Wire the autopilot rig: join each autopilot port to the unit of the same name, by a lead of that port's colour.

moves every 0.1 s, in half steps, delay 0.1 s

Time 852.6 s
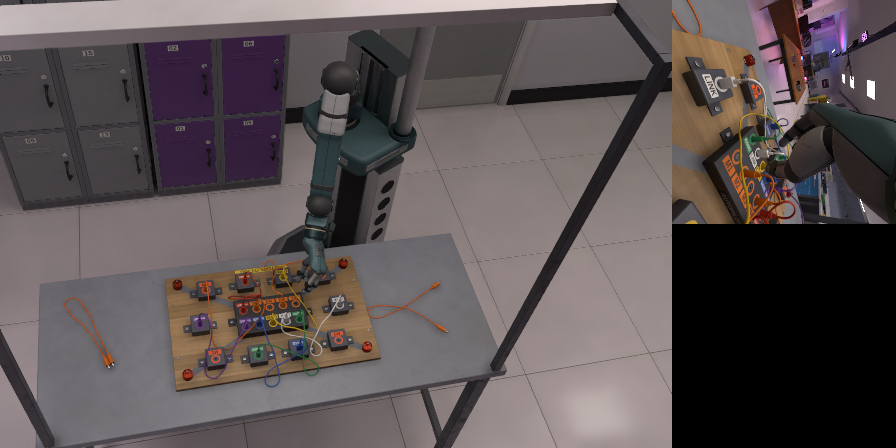C551 R517931542457584467541485410016t515525625i515568625m506543574e529812626

R576488496491512464500
R575492495491512464500
R574496497492512463500
R575500498492512463500
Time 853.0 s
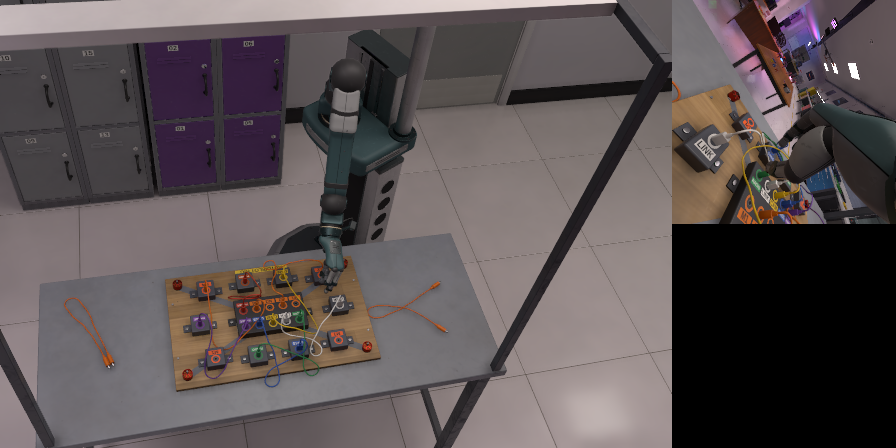C551 R533929541477590464527471408016t515525625i515569625m506543574e534811627

R575502498493510464500
R575502498496510463500
R574500497496510463500
R574500497496508463500
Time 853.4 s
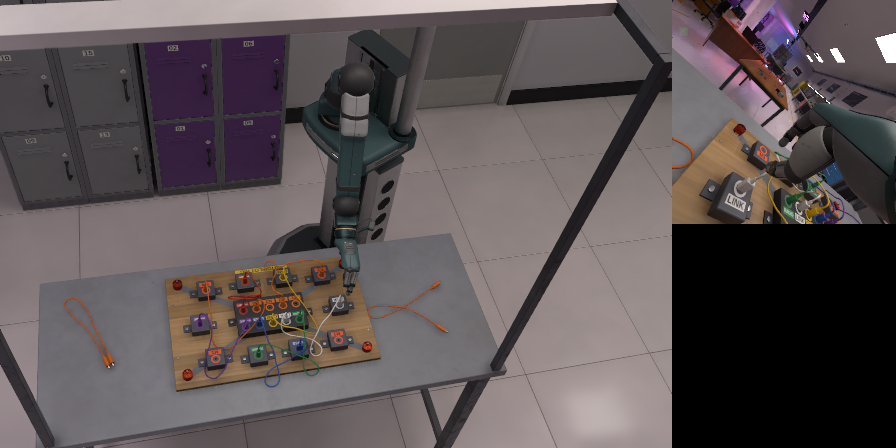C551 R549929540499592462510462408016t515525625i515569625m506543574e540812626

R574500497496508463500
R573502499497508461500
R573502499497508461500
R574502497499506462500
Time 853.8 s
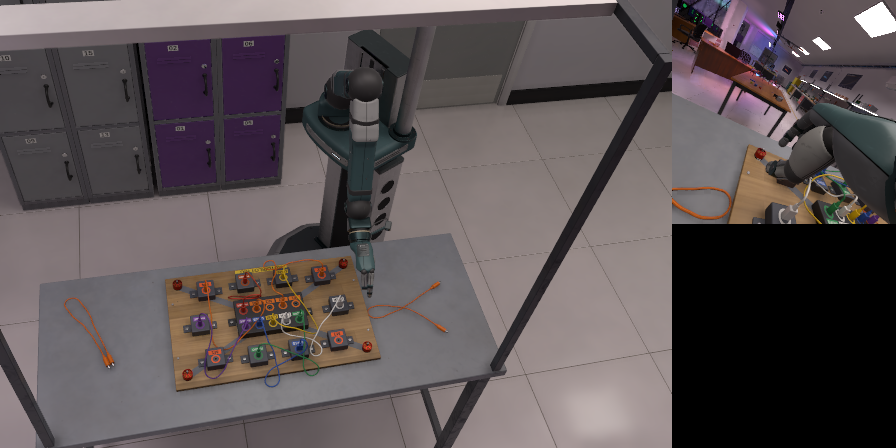C551 R565929540521589459494460409016t515525625i515569625m506543574e545814624

R572502496502506462500
R571502497502506462500
R571504497502506462500
R571504497502506462500
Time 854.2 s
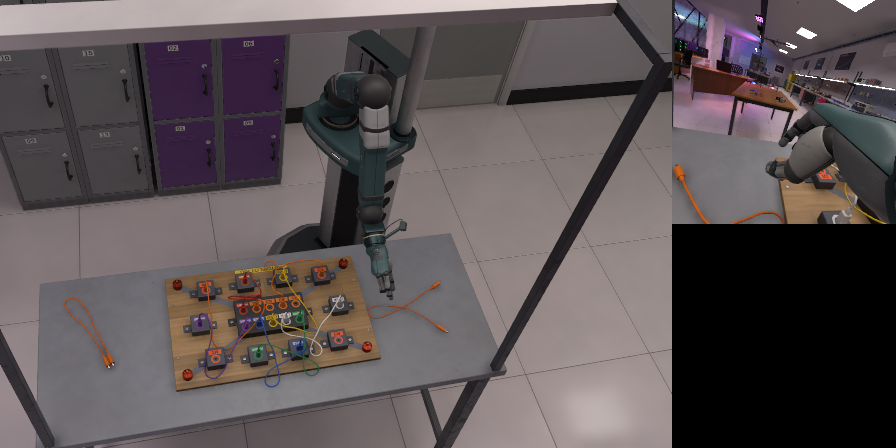C551 R580929539543580458479464409016t515525625i515569625m506543574e551818622

R571506497504504461500
R573506499504504461500
R571514497506504462500
R569524496506504462500
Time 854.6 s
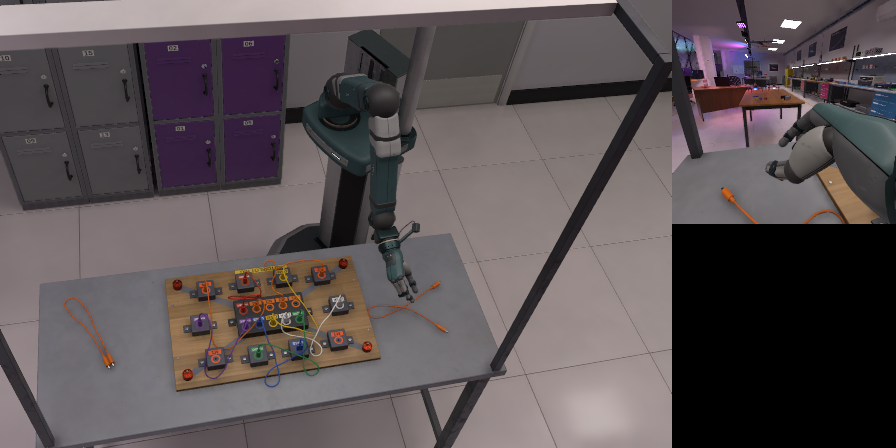C551 R596930538562566459467475409016t515525625i515569625m506543574e558823620

R571536497508502463500
R571548497508502463500
R567562497508502463500
R562572497509502466500
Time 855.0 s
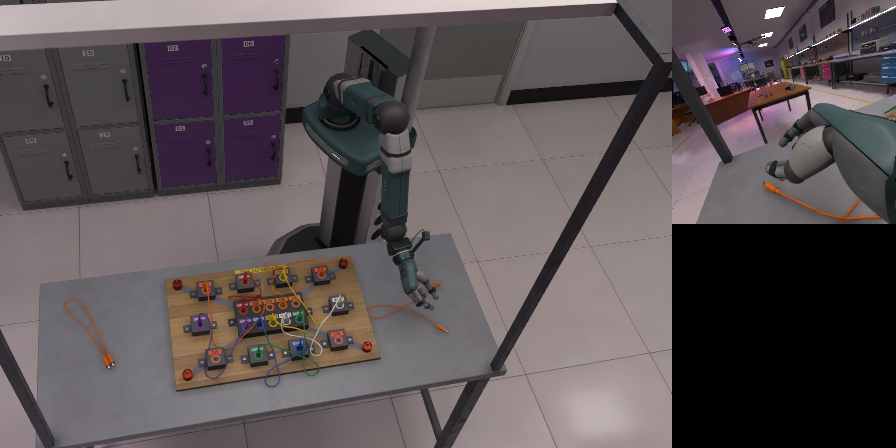C551 R612938538577550461460490409016t515525625i515569625m506543574e566834616

R543578497507502476500
R522574499503500488500
R506558501
R501536503
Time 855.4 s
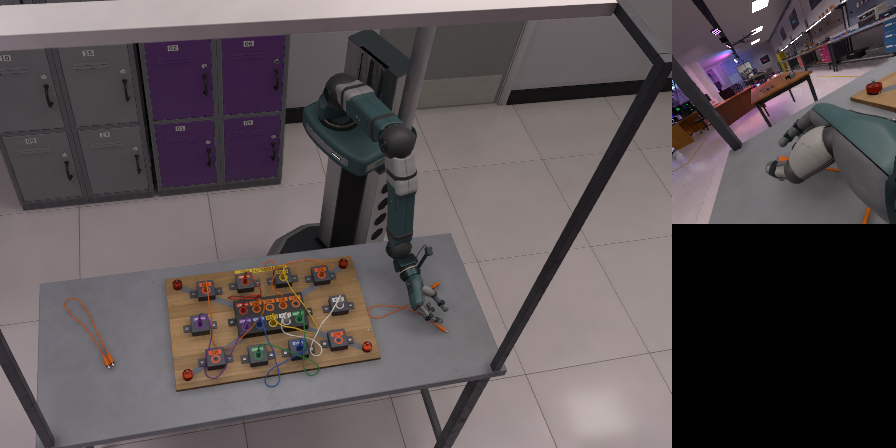C551 R620953537584539462459500409016t515525625i515569625m506543574e573851612

R499518502
hold
hold
hold
hold
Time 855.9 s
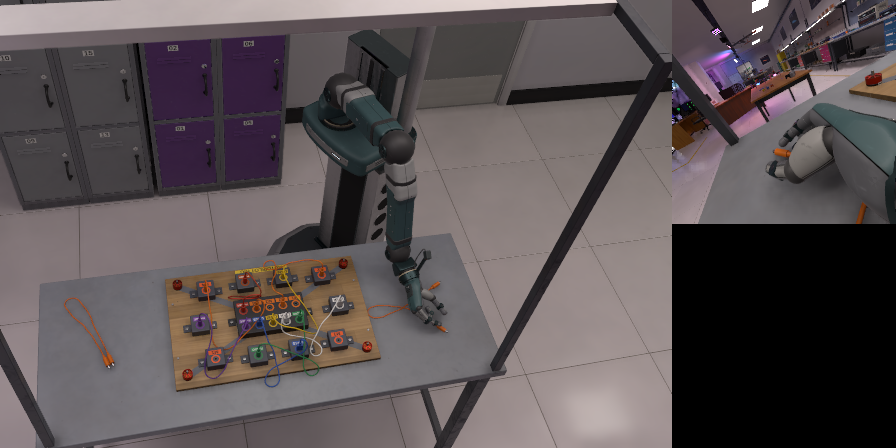C551 R620956537584539462459500409016t515525625i515569625m506543574e574856611

R498506483500502500500t500502500i500499500
R498516468t500506499i500495499m500500499
R497522473500502500500t500506500i500495500m499500500
R496520486t500505500i500495500
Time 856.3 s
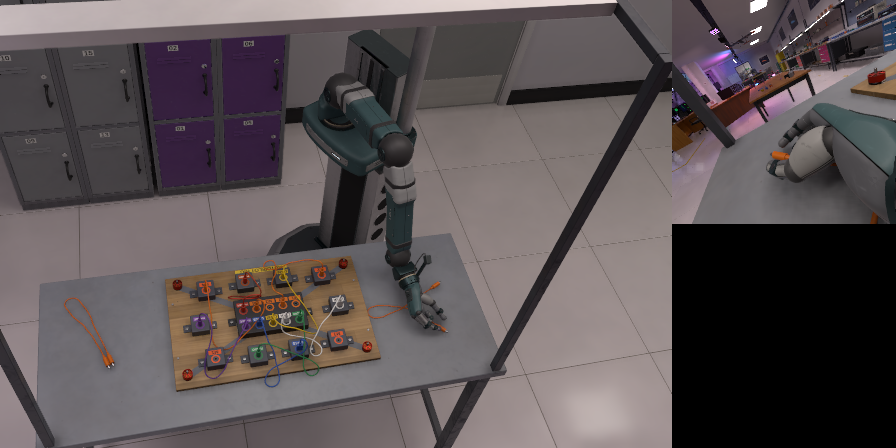C551 R620959533583539461458500409012t515528624i515566625m506543574e573859610

R496516495t499500500i500499500m500500501
R497510498t500505499i501494499m500500499
R498508499t500502499i500497499m501500500
R500508500t500506498i501494498m500500498
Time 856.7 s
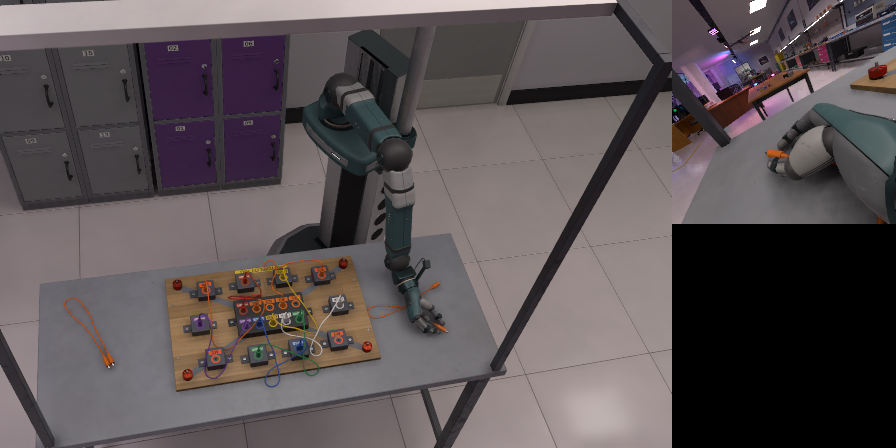C551 R619962532583539460457500410006t516531624i516561625m506543574e573862609

Rt500509497i501492497m500500497
R499506502502500501500t499509498i501491498
Rm500500497
Rm500500497
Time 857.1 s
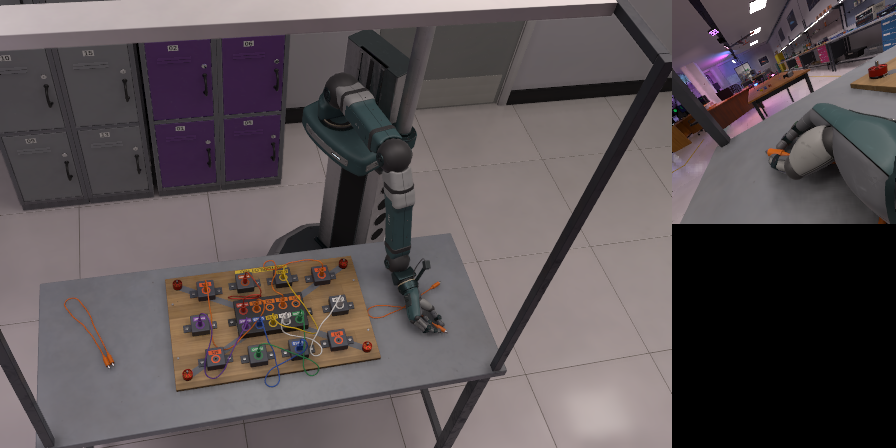C551 R619962532583539460457500410001t517535623i516558624m506544571e573863609

Rt499508498i501492498m500500497
Rt499509497i501492497m500500497
Rm500500497
hold
Ri501491497m500500497
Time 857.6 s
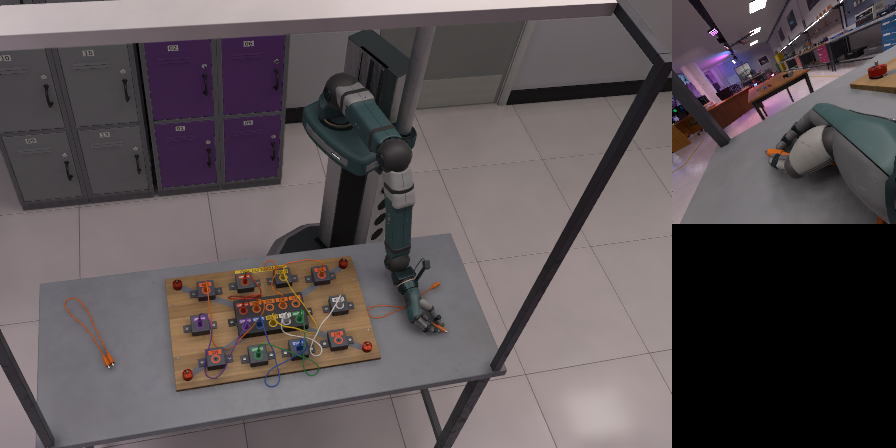C551 R619962532583539460457500410000t517535623i517558624m506544567e573863609

R499502502
R491480504501500505500t499510497i501490497m500500497
R478456506499498513500m500501498
R460432509496498523500
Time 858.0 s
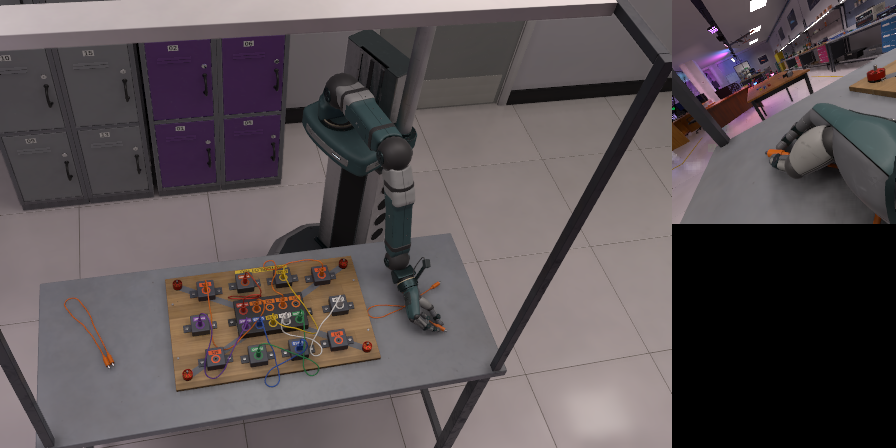C551 R618959533582541461457499410000t516536623i516558625m506544564e573861609

R446426513495496532500t500506499i501494498m500501499
R442426512497494537500t500505499i501495498
R442432512496494539500t500507498i501493498
R446442510496492539500t501508497i501492497
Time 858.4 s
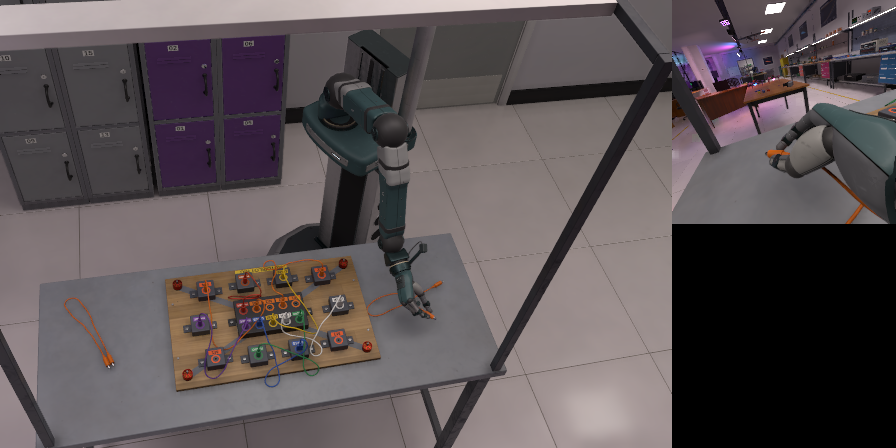C551 R606945535572558461462486409001t515535624i516558625m506545563e567842612

R449450505498492538500t501510497i501491497
R454460499499490537500t501508498
R456468495499490537500t501506498i501493498
R458476492499488537500t501503499i501496499
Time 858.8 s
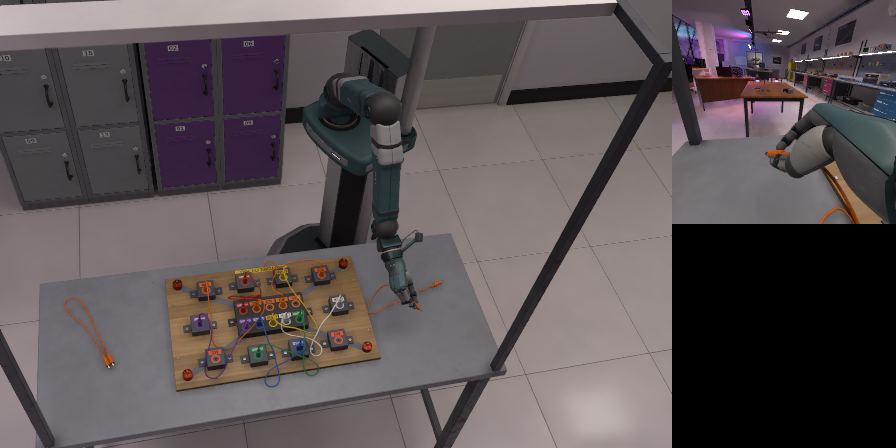C551 R595936536555575464473475407001t515536624i516558625m506545563e560828617

R459480490499488537500m500500501
R461482491501486538500t500504499m500499502
R461482491502486536500
R462482489502484536500
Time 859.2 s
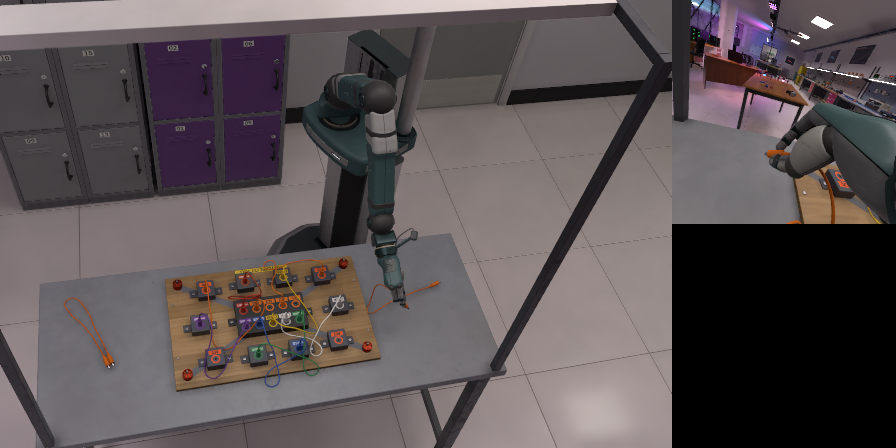C551 R586933534537588468490470405001t515535624i516558625m506544564e555821620

R462484489502484536500
R462482489503484534500
R461484491503482534500
R462486489503482534500
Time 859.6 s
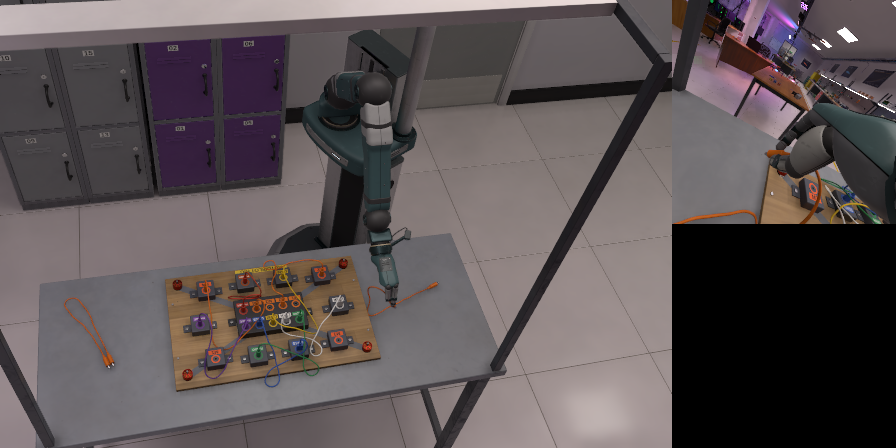C551 R578929532517595473508471405001t515535624i516558625m506544564e552817623

R463490488503482534500
R462494485504480533500
R463496483504480533500
R462500482504480533500
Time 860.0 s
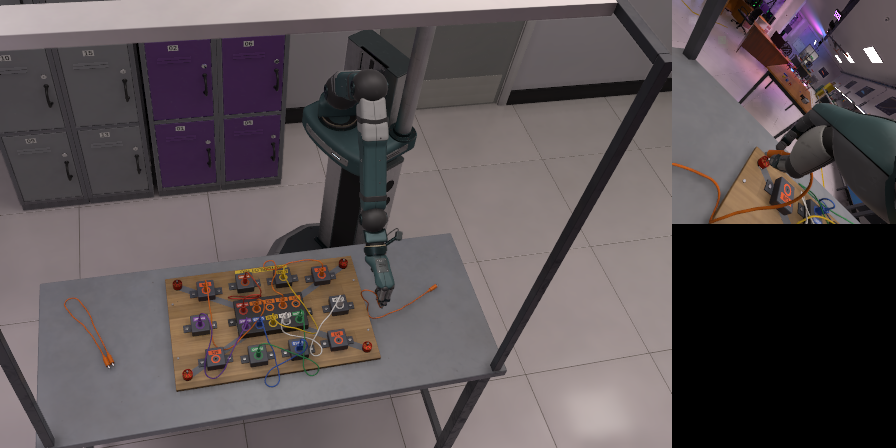C551 R569928529497597476528478407001t515535624i516558625m506544564e549815624

R461504480505478531500
R460508477507478532500
R460512477508478530500
R459514476506478529500t501506499i500495499
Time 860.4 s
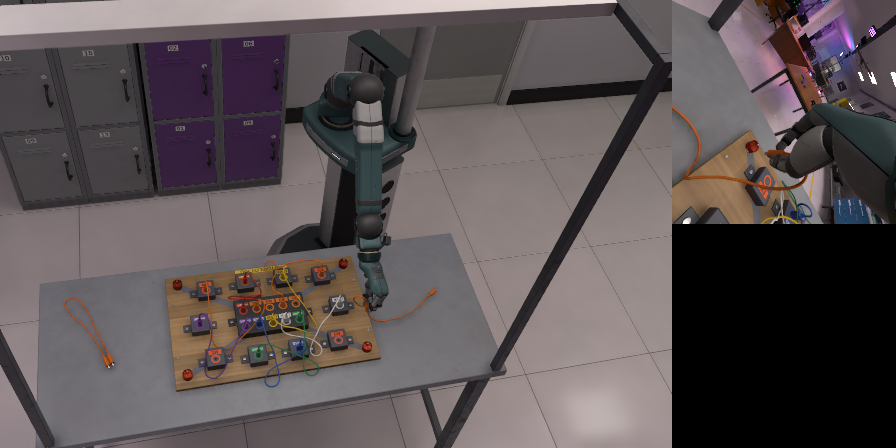C551 R561929525478595478547491412001t515535624i516558625m506544564e547817622

R454518471506478529500t501507498i500493498
R446526457505480526500t501508498i501492497m500501499
R439538446506486522500t501509497i502490496
R454548457504492514500t501510497i502489496
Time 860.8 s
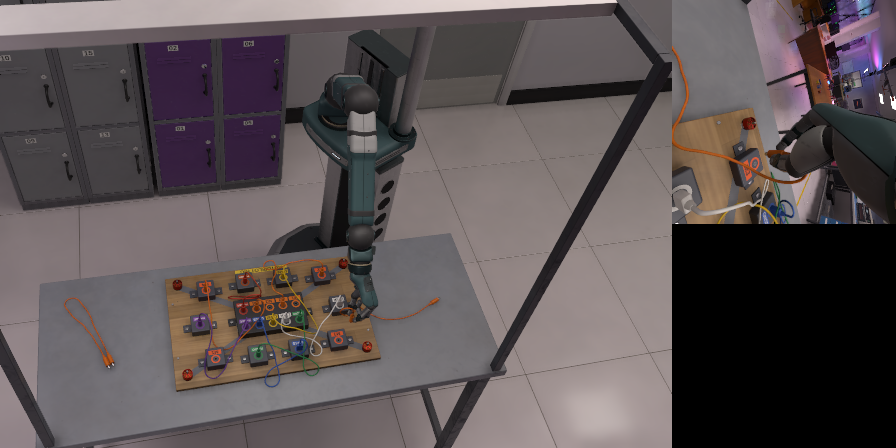C551 R550933517463590478560505420000t515536624i516558625m507545564e544823617

R472550477t501511496m500500499
R490538494501500503500
R496524502t501507498i501493498
Rt500503500i500496499
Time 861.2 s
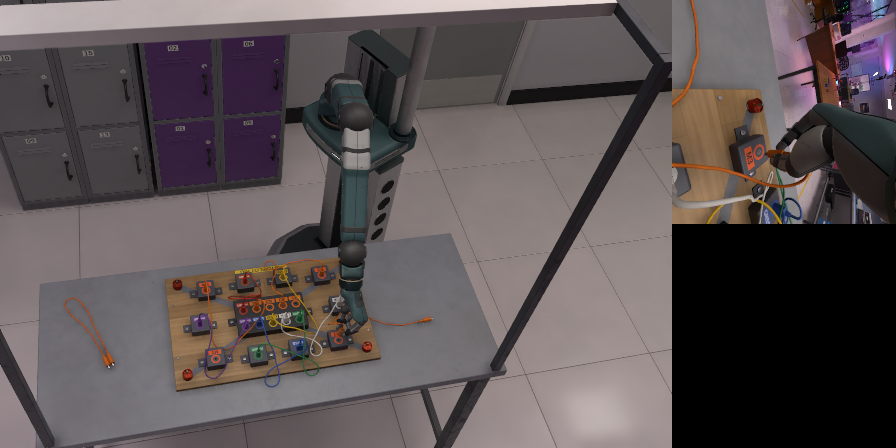C551 R545942512459589479561510422000t515536623i516558625m507545563e542833611

Rm500500501
Rt501504499
R500500500t501505498i501494498m500500502
hold
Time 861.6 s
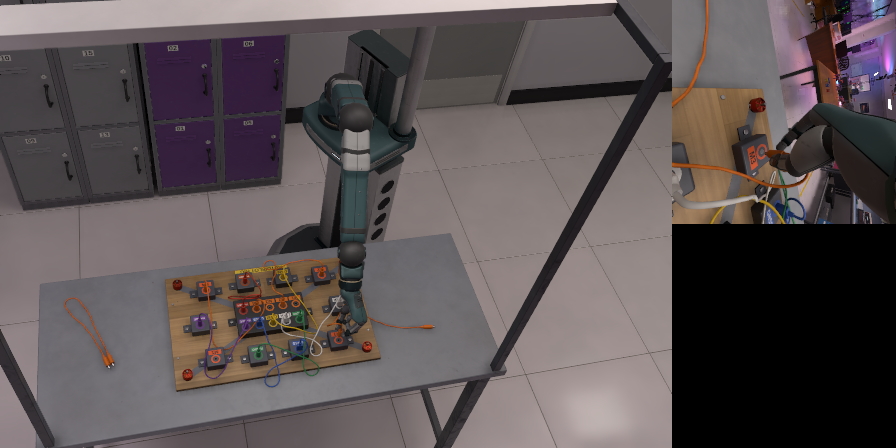C551 R545943513459589479561509421001t515535624i516558625m507545564e542834610

hold
hold
R500508500494506494500
R501516498490512489500
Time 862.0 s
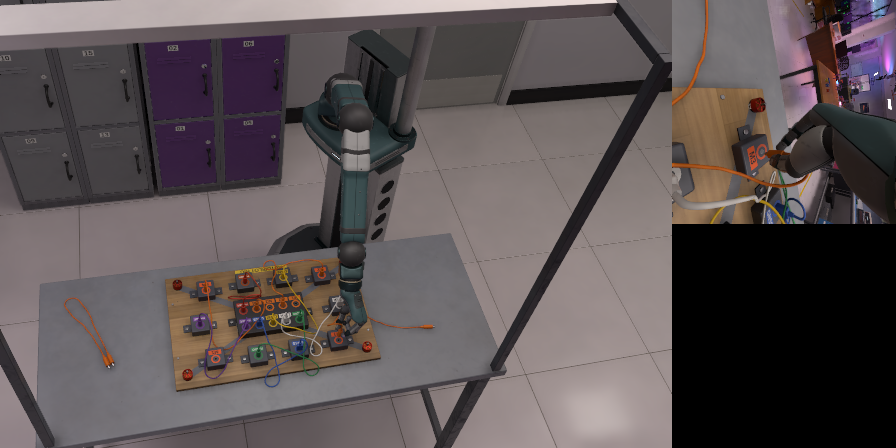C551 R545943513459589479561509421001t515535624i516558625m507545565e542834610

R499514497493510491500
R498508496
R498504496
hold
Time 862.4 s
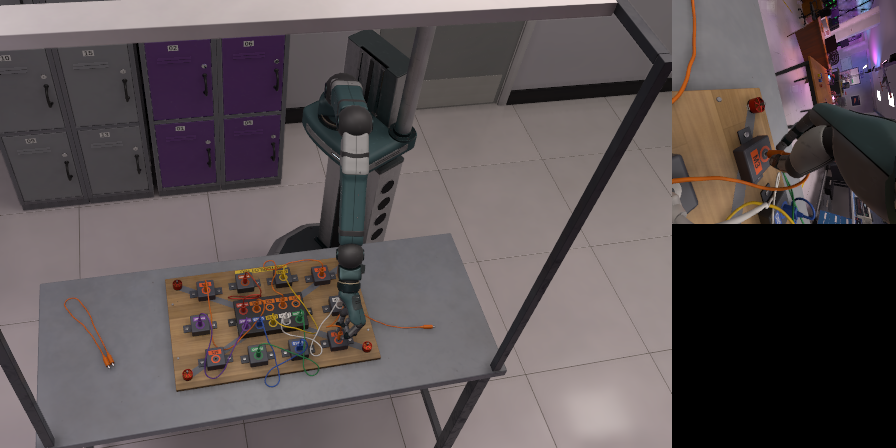C551 R545946512462590477557503418001t515535624i516558625m507545565e541835609

R500502500
R501502503
R499502502
R497502501
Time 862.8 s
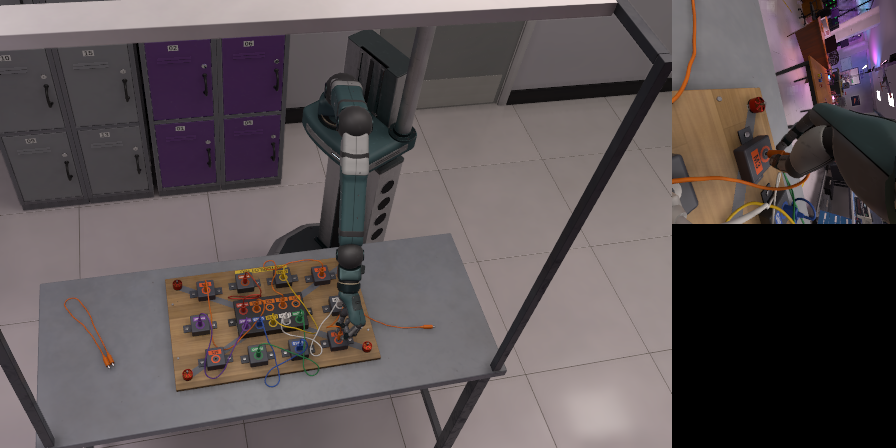C551 R545946512462590477557503418001t515535624i516558625m507545565e541836609

R498502499
R499504497
R501504498t501506499m500499501
R502504501t501507498i501493498m500499500
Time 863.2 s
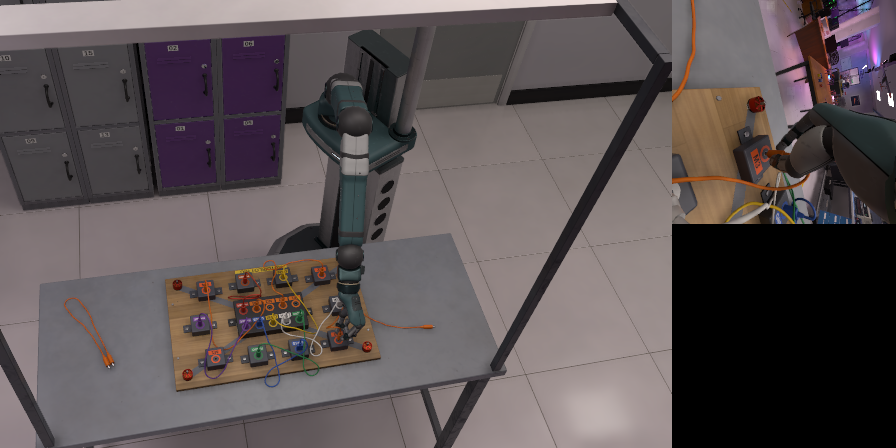C551 R544947512462590477557503418001t515535624i516558625m507545565e541836609

Rt501509498i501492498m500500499
R499504502t501510497i501491497m500501498
Rt502510497i502489497
Rt502510497i502488496
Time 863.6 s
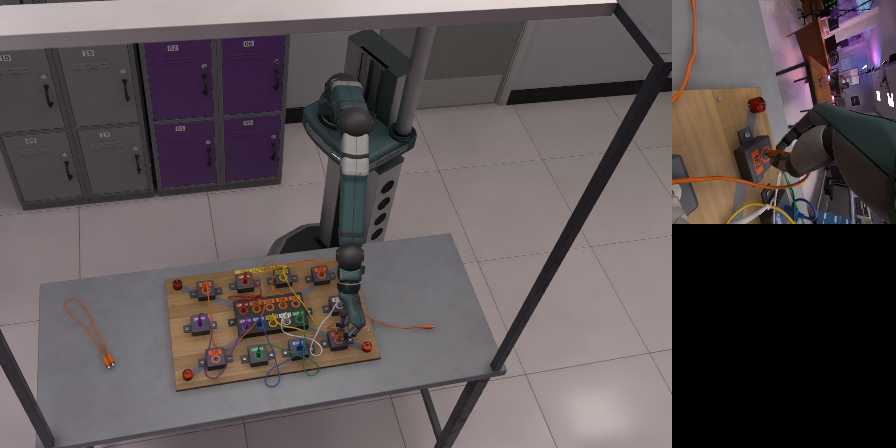C551 R545947512462590477557503418000t514536624i516558625m507545564e541836609

Rm500500499
hold
Rt502511497
R499504502
R499506502
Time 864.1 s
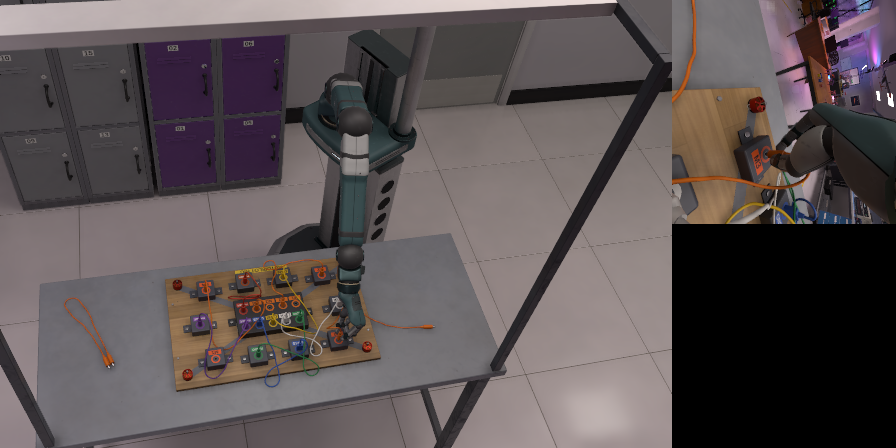C551 R545947512462590477557503418000t515536624i516557625m507545563e541836609

R497506501
R497508501
hold
R499508502
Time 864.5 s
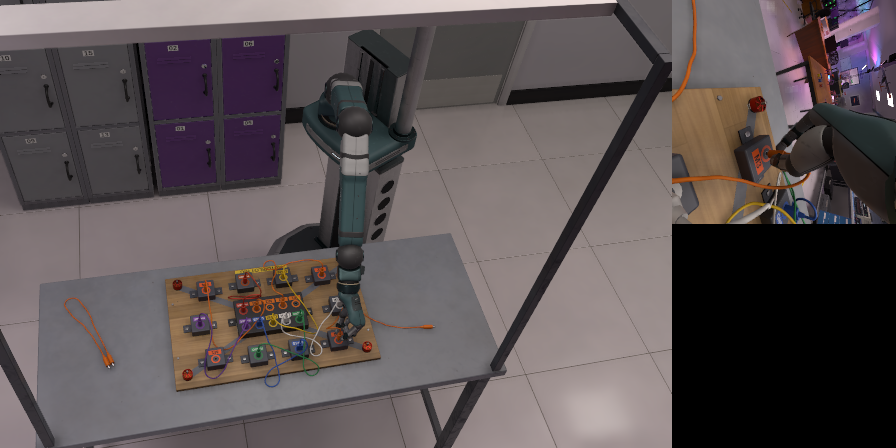C551 R544947512462590477557503418000t514536624i516558625m507545563e541836609

hold
hold
R498508503t503513496i502487495
hold
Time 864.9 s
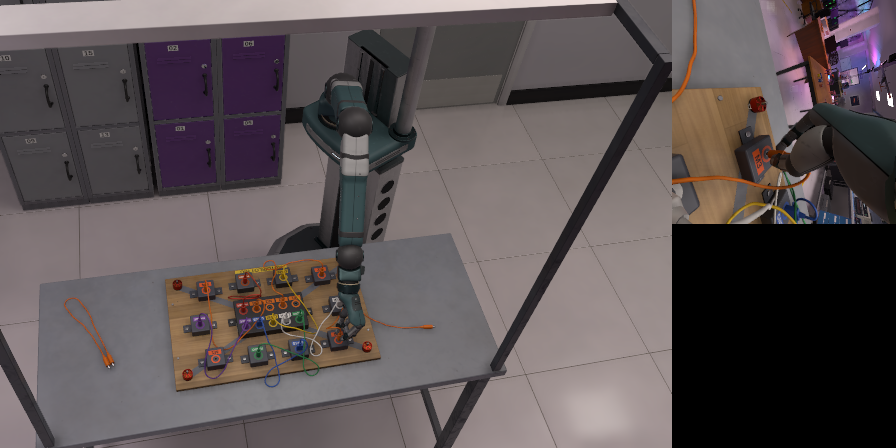C551 R545947512462590477557503418000t514536624i516557625m507545563e541836609

R496510502
R496510502
hold
R499512502
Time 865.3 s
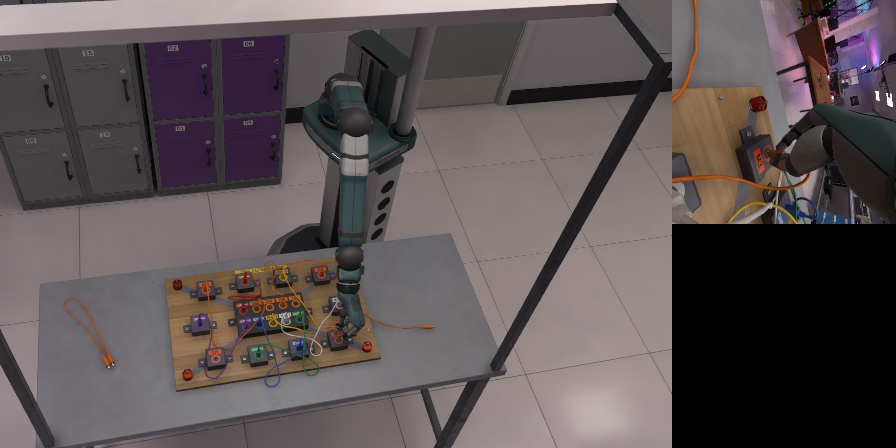C551 R544947512462590477557502418000t515536624i516557625m507545563e541836609

hold
hold
hold
R496512502t503514495i503486495
Rt503515495
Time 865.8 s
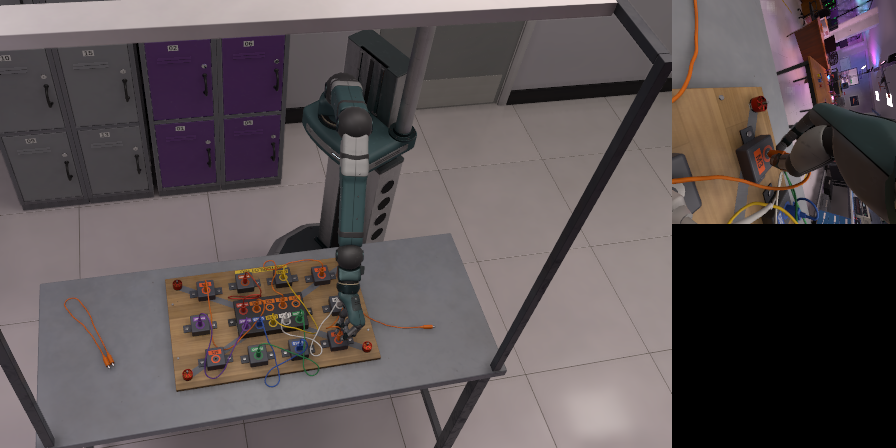C551 R544947512462590477557502418000t515536624i516557625m507545563e541836609

R498514503
R498516503
hold
R496518502
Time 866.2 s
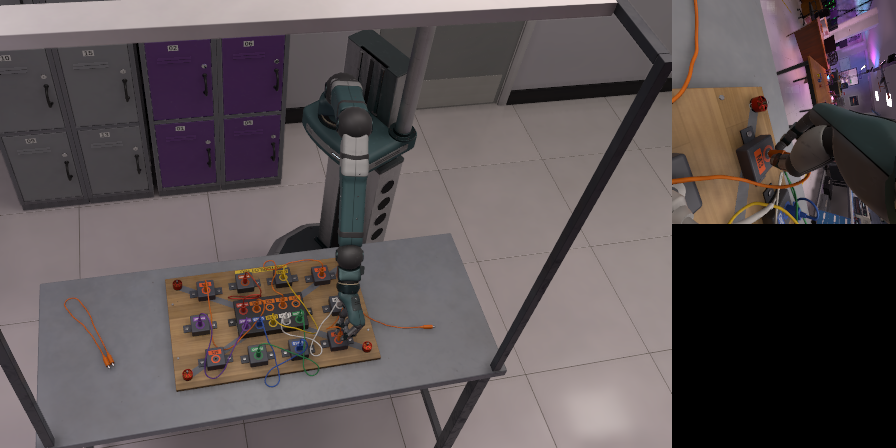C551 R544948512462590476557502418000t515536624i517557625m507545563e541836609

hold
R496518502
hold
R496518502
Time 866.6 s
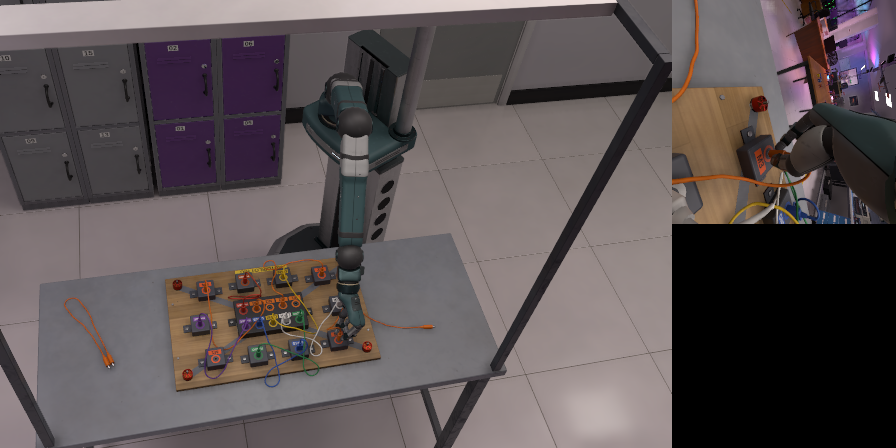C551 R544948512462589476557502418000t514537624i517557625m507545563e541837609

hold
Rt505514495
hold
R496518502
hold
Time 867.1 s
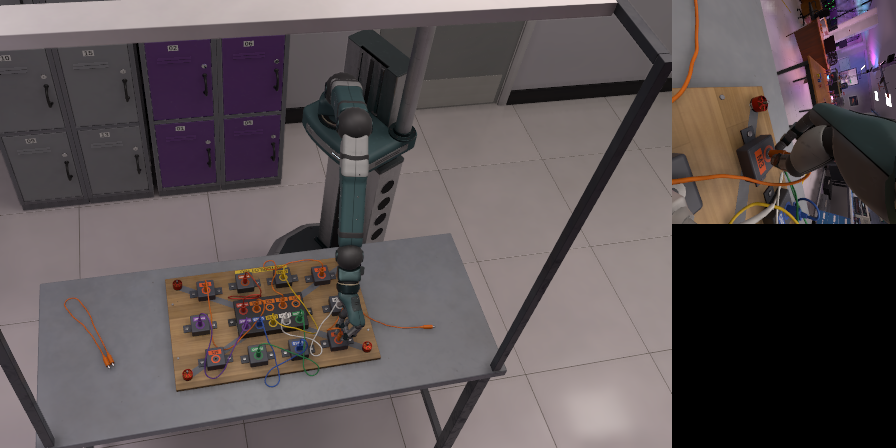C551 R544948512462589476557502418000t514537624i517557625m507545563e541837609

R496520500t506515495i501485494
hold
hold
R496516502
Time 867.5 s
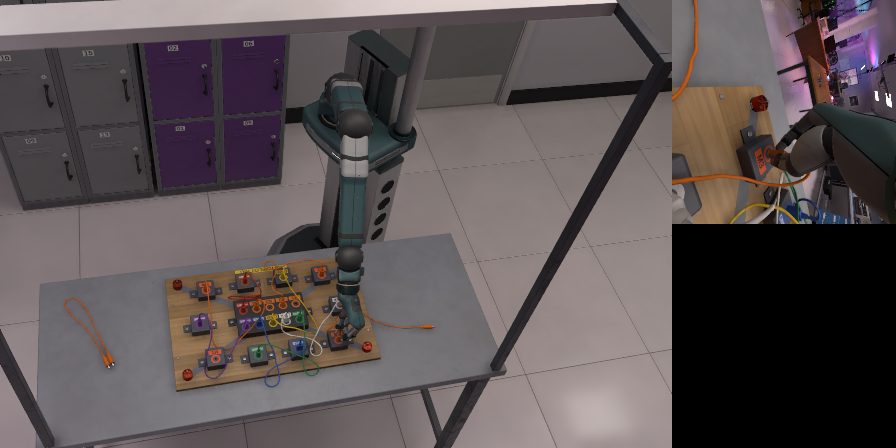C551 R544949512462590476557502418000t515537624i516557625m507545563e541837608

hold
hold
hold
R499516502t505516494
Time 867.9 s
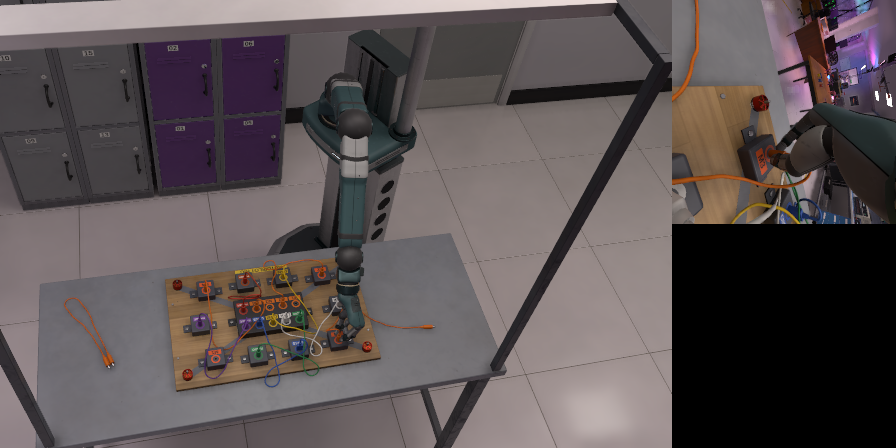C551 R544949512462590476557502418000t515537624i516557625m507545563e541838608

R499518502
hold
R496518502
hold
hold
